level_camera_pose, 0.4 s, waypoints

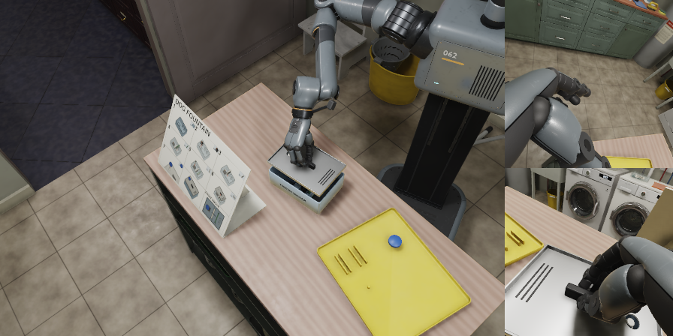R 74 1146 799, 27 92 -28, -64 -4 -76, 5, tips 17 38 123, 25 59 124, 6 59 125, -14 43 56. L 637 889 483, -74 57 -37, -61 -32 73, 96, tips 17 13 122, 29 -106 123, 6 -107 125, -18 -107 121. Camera 1285, -7 82 56, 100 9 0
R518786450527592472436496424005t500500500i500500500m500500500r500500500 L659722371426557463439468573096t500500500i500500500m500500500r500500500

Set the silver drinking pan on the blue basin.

R519793450527592472435496424000t505530486i499485493m500483492 L659722371426557463440468573096
